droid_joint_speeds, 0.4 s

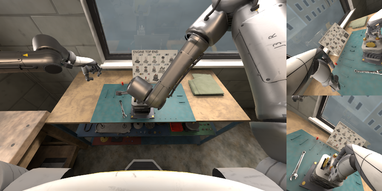R joints 115 28 -120 135 47 -71 150, 495 29 213, 4 3 -100, 100 -8 4, 0, tips 18 38 122, 19 59 123, 7 48 72, -11 45 62. L joints 85 89 -89 129 77 -40 31, 581 287 297, 0 0 -100, -81 58 0, 13, tips 16 -30 123, 18 -72 124, 7 -47 80, -11 -44 71. Torso joints 824. Base. Head 0 50. Camera 132 2 668, 64 0 -77, 0 -100 0

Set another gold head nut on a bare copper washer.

[0.03, -0.28, 0.31, -0.28, 1.05, -0.39, 0.68, 1.00, 0.000, 0.000, 0.000, 0.000, 0.000, 0.000, 0.000, 0.002, -0.007, 0.000, 0.002, -0.003, 0.00, -0.01, 0.00, 0.00, -0.01, 0.00, 0.01, 0.88, 0.000, 0.000, 0.000, 0.000, 0.000, 0.000, 0.000, 0.000, 0.000, 0.000, 0.000, 0.000, 0.002, 0.000, 0.000, 0.000, 0.00, 0.00]
